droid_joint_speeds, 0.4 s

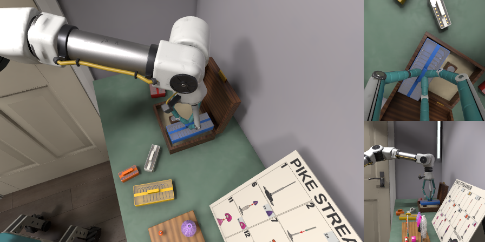R joints 134 9 101 82 59 78 62, 550 -652 88, 2 -3 -100, 85 53 0, 3, tips 0 -12 199, 4 3 199, -4 3 198. Torso joints 175. Base. Camera 206 -689 645, 52 9 -85, 19 -98 1

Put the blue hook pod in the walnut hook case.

[-0.03, -0.02, 0.04, 0.08, 0.06, -0.08, -0.02, 0.98, 0.000, 0.000, 0.000, 0.005, -0.003, 0.002, -0.002, -0.003, -0.001, 0.000, 0.000, 0.000, 0.000]
